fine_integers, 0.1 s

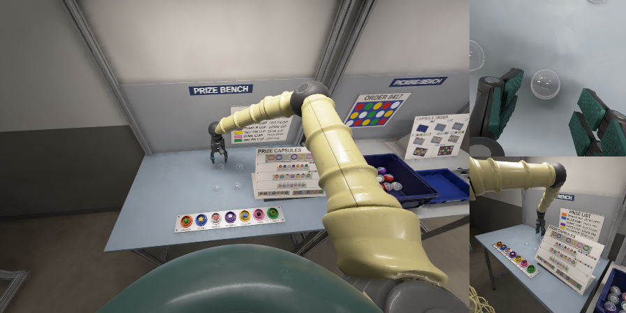R 833 -32 91, -1 0 -100, 8 100 0, 66. Base. Camera 131 -14 827, 69 -12 -72, -17 -99 0
83267,-3230,9148,-1223,-31270,44,6592,0,0,0

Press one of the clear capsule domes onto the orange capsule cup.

83859,-3447,8976,-1242,-31346,86,6592,9,7,-1
